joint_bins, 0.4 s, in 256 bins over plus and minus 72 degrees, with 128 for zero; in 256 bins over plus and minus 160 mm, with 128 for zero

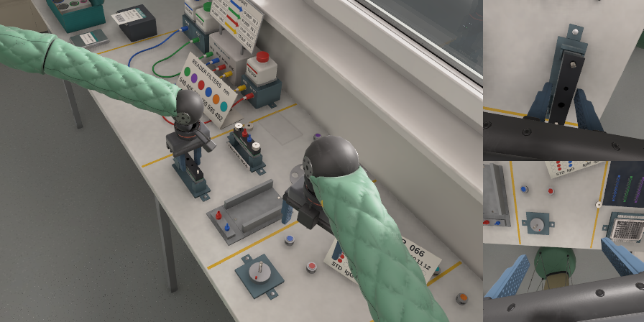R joints 122 55 -100 114 -67 97 -121, 656 -260 295, 0 0 -100, 0 -100 0, 110. L joints 117 41 -124 106 106 -70 130, 767 196 66, 0 0 -100, -96 28 0, 35. Torso joints 507. Camera 154 -476 1072, 53 42 -74, 66 -75 4

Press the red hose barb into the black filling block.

128 128 128 128 128 128 128 255 129 128 129 128 129 126 128 81 128
